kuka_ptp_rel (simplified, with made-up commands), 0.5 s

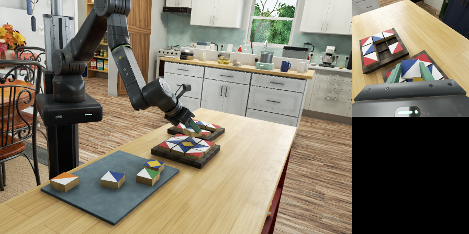R joints -13 62 79 -113 -53 -129, 621 329 91, -4 75 -66, 100 6 0, 49. Torso joints 484. Base. Camera 1415 -279 422, -80 53 -28, 53 84 8

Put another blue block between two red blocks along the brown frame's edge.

PTP_REL {A1 -11.34, A2 3.86, A3 -7.43, A4 -5.31, A5 -4.80, A6 1.91}
GRIP(37.8)
